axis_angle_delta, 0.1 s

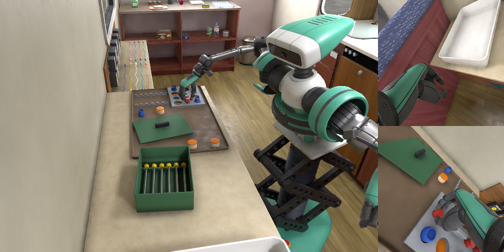R 387 -488 42, 0 1 -100, 100 1 0, 17, tips 14 29 124, 24 61 125, 6 62 125, -11 42 56, -22 42 51. L 308 549 204, 0 0 -100, -78 -63 0, 4, tips 15 -33 124, 16 -61 125, 6 -43 74, -10 -40 66, -21 -39 60. Base. Camera 870 850 779, -29 -79 -54, -94 34 0

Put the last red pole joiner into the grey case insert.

right position: 0.0 0.0 -0.2; gripper: 1.9; thumb: 0.1 -0.1 0.0; index: 0.0 0.2 0.0; middle: 0.0 0.2 0.0; ring: 0.0 0.0 0.0; little: 0.0 0.0 0.0
left position: 0.0 0.0 0.0; gripper: 0.4; thumb: 0.0 -0.1 0.0; index: 0.0 0.0 0.0; middle: 0.0 0.0 0.0; ring: 0.0 0.0 0.0; little: 0.0 0.0 0.0
base: 0.0 0.0 0.0
